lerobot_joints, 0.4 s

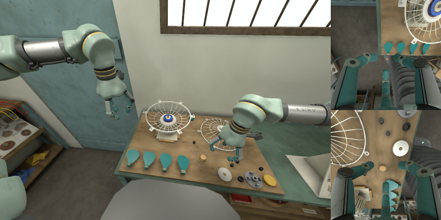R joints 104 48 -107 126 -114 93 77, 404 -206 142, 1 3 -100, -88 48 1, 64, tips 0 -40 147, 35 20 147, -34 20 147. L joints 123 49 -103 113 -103 113 -34, 424 240 299, 1 0 -100, 52 -86 1, 42, tips 0 29 146, 25 -15 146, -26 -14 146. Torso joints 350. Base. Camera 110 11 594, 76 10 -64, 13 -99 0
{"right_j1.pos": 103.8, "right_j2.pos": 48.3, "right_j3.pos": -106.7, "right_j4.pos": 125.5, "right_j5.pos": -114.3, "right_j6.pos": 92.9, "right_j7.pos": 76.6, "right_grip.pos": 45, "right_thumb_x.pos": 0.0, "right_thumb_y.pos": -39.7, "right_thumb_z.pos": 147.0, "right_index_x.pos": 34.9, "right_index_y.pos": 19.9, "right_index_z.pos": 146.7, "right_middle_x.pos": -34.4, "right_middle_y.pos": 19.7, "right_middle_z.pos": 146.8, "left_j1.pos": 122.8, "left_j2.pos": 49.1, "left_j3.pos": -103.0, "left_j4.pos": 113.0, "left_j5.pos": -103.5, "left_j6.pos": 113.2, "left_j7.pos": -33.9, "left_grip.pos": 30, "left_thumb_x.pos": 0.0, "left_thumb_y.pos": 28.8, "left_thumb_z.pos": 146.5, "left_index_x.pos": 25.3, "left_index_y.pos": -15.0, "left_index_z.pos": 146.4, "left_middle_x.pos": -25.5, "left_middle_y.pos": -14.5, "left_middle_z.pos": 146.5, "t1.pos": 349.6, "forward.pos": 0.0, "left.pos": 0.0, "turn_left.pos": 0.0}

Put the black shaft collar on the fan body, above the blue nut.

{"right_j1.pos": 99.3, "right_j2.pos": 65.1, "right_j3.pos": -114.3, "right_j4.pos": 133.0, "right_j5.pos": -123.2, "right_j6.pos": 87.6, "right_j7.pos": 63.9, "right_grip.pos": 45, "right_thumb_x.pos": 0.0, "right_thumb_y.pos": -39.7, "right_thumb_z.pos": 147.0, "right_index_x.pos": 34.9, "right_index_y.pos": 19.3, "right_index_z.pos": 147.0, "right_middle_x.pos": -33.8, "right_middle_y.pos": 19.6, "right_middle_z.pos": 146.8, "left_j1.pos": 122.8, "left_j2.pos": 49.0, "left_j3.pos": -103.0, "left_j4.pos": 113.0, "left_j5.pos": -103.5, "left_j6.pos": 113.2, "left_j7.pos": -33.9, "left_grip.pos": 30, "left_thumb_x.pos": 0.0, "left_thumb_y.pos": 28.9, "left_thumb_z.pos": 146.4, "left_index_x.pos": 25.5, "left_index_y.pos": -15.1, "left_index_z.pos": 146.5, "left_middle_x.pos": -25.5, "left_middle_y.pos": -14.3, "left_middle_z.pos": 146.5, "t1.pos": 349.6, "forward.pos": 0.0, "left.pos": 0.0, "turn_left.pos": 0.0}
